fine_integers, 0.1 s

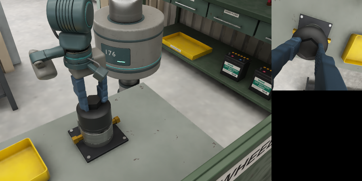R 611 133 146, 0 0 -100, 83 -56 0, 38. Base. Camera 998 423 567, -73 -28 -62, -36 93 1
61071,13254,14596,27712,14783,-9,3815,0,0,0

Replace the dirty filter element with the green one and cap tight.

61047,13299,14362,27482,15324,-156,0,4,-1,-1
